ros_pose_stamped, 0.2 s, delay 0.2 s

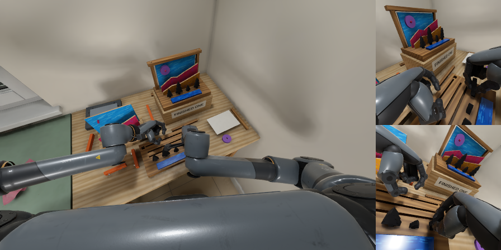R 388 -14 70, -4 10 -99, 100 -5 -4, 0, tips 17 37 123, 24 56 124, 6 45 64, -14 43 56. L 420 90 76, -16 -49 -86, -97 24 5, 8, tips 18 -29 108, 25 -64 109, 6 -44 75, -13 -40 66. Base. Head -4 57. Camera 119 -5 638, 54 -4 -84, -8 -100 0
right_pose: {position: {x: 0.3884, y: -0.0142, z: 0.0703}, orientation: {x: -0.723, y: -0.689, z: -0.021, w: 0.050}}
right_gripper: {position: 0.0000}
right_thumb: {thumb_x: 0.0169, thumb_y: 0.0375, thumb_z: 0.1229}
right_index: {index_x: 0.0243, index_y: 0.0564, index_z: 0.1243}
right_middle: {middle_x: 0.0056, middle_y: 0.0450, middle_z: 0.0637}
right_ring: {ring_x: -0.0135, ring_y: 0.0425, ring_z: 0.0564}
left_pose: {position: {x: 0.4196, y: 0.0898, z: 0.0759}, orientation: {x: 0.599, y: -0.756, z: 0.145, w: 0.223}}
left_gripper: {position: 0.0085}
left_thumb: {thumb_x: 0.0178, thumb_y: -0.0286, thumb_z: 0.1076}
left_index: {index_x: 0.0255, index_y: -0.0636, index_z: 0.1090}
left_middle: {middle_x: 0.0056, middle_y: -0.0435, middle_z: 0.0746}
left_ring: {ring_x: -0.0131, ring_y: -0.0402, ring_z: 0.0664}
base: {forward: 0.0000, left: 0.0000, turn_left: 0.000}
head: {pan: -0.076, tilt: 1.003}

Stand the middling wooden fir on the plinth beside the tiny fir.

right_pose: {position: {x: 0.3832, y: -0.0158, z: 0.0660}, orientation: {x: -0.720, y: -0.689, z: -0.068, w: 0.032}}
right_thumb: {thumb_x: 0.0224, thumb_y: 0.0574, thumb_z: 0.1149}
right_index: {index_x: 0.0228, index_y: 0.0371, index_z: 0.1153}
right_middle: {middle_x: 0.0056, middle_y: 0.0445, middle_z: 0.0640}
right_ring: {ring_x: -0.0134, ring_y: 0.0426, ring_z: 0.0563}
left_pose: {position: {x: 0.4198, y: 0.0898, z: 0.0759}, orientation: {x: 0.599, y: -0.756, z: 0.145, w: 0.223}}
left_gripper: {position: 0.0084}
left_thumb: {thumb_x: 0.0178, thumb_y: -0.0279, thumb_z: 0.1081}
left_index: {index_x: 0.0259, index_y: -0.0642, index_z: 0.1091}
left_middle: {middle_x: 0.0056, middle_y: -0.0436, middle_z: 0.0745}
left_ring: {ring_x: -0.0133, ring_y: -0.0402, ring_z: 0.0660}
